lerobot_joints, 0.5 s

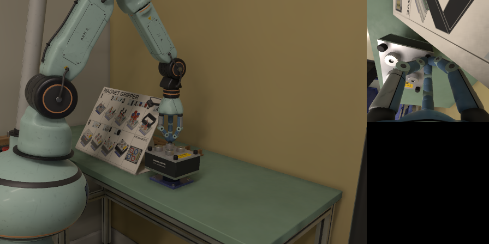R joints -11 14 122 -1 35 5, 382 84 137, 2 2 -100, 99 11 2, 0, tips 0 -7 147, 7 4 147, -6 4 147. Torso joints 268. Base. Camera -120 -1060 472, 42 88 -22, 90 -43 5
{"j1.pos": -11.4, "j2.pos": 14.1, "j3.pos": 121.5, "j4.pos": -0.8, "j5.pos": 34.8, "j6.pos": 5.3, "grip.pos": 0, "thumb_x.pos": 0.0, "thumb_y.pos": -7.0, "thumb_z.pos": 147.1, "index_x.pos": 6.6, "index_y.pos": 3.9, "index_z.pos": 147.2, "middle_x.pos": -6.2, "middle_y.pos": 4.0, "middle_z.pos": 147.3, "t1.pos": 267.9, "forward.pos": 0.0, "left.pos": 0.0, "turn_left.pos": 0.0}

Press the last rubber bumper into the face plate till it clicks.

{"j1.pos": -11.3, "j2.pos": 15.2, "j3.pos": 121.7, "j4.pos": -0.9, "j5.pos": 33.5, "j6.pos": 5.3, "grip.pos": 0, "thumb_x.pos": 0.0, "thumb_y.pos": -3.0, "thumb_z.pos": 145.1, "index_x.pos": 0.2, "index_y.pos": 0.1, "index_z.pos": 143.8, "middle_x.pos": 0.4, "middle_y.pos": 0.1, "middle_z.pos": 143.8, "t1.pos": 267.8, "forward.pos": -0.1, "left.pos": -0.2, "turn_left.pos": 0.0}
